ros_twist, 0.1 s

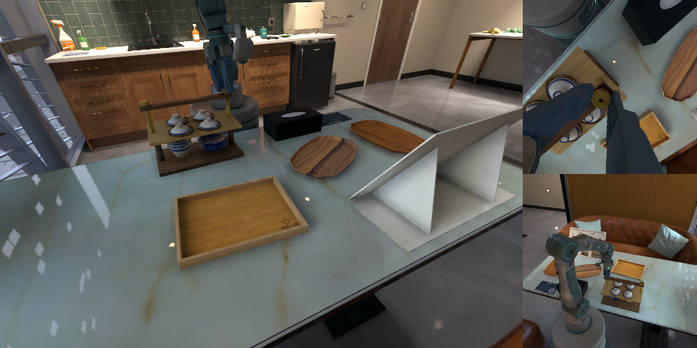R 308 -194 969, 10 2 -100, 98 17 10, 26. Base. Camera 988 -703 1187, -60 57 -56, 71 71 -3

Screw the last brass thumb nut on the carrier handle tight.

twist: {linear: {x: -0.004, y: -0.024, z: 0.000}, angular: {x: 0.01, y: 0.01, z: -2.10}}
gripper: {position: 0.000}
cmd_vel: {linear: {x: 0.000, y: 0.000}, angular: {z: 0.00}}
